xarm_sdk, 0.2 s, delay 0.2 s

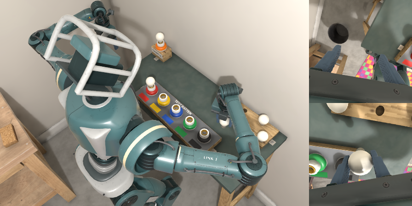R 428 -222 118, 1 -1 -100, 38 -92 1, 42. L 314 456 202, 1 0 -100, 22 -97 0, 80. Base. Camera -130 -609 1195, 30 50 -81, 76 -64 -11
right.set_servo_cartesian([427.8, -222.3, 117.9, 179.3, -0.2, 22.4])
right.set_gripper_position(326)
left.set_servo_cartesian([314.3, 455.5, 201.7, 179.9, -0.4, 13.0])
left.set_gripper_position(618)
base.move(0.0, 0.0, 0.0)

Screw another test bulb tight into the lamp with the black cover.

right.set_servo_cartesian([350.8, -191.9, 140.1, 179.5, 0.2, 37.3])
right.set_gripper_position(250)
left.set_servo_cartesian([314.3, 455.5, 201.7, 179.9, -0.5, 13.0])
base.move(0.1, 0.0, 0.0)
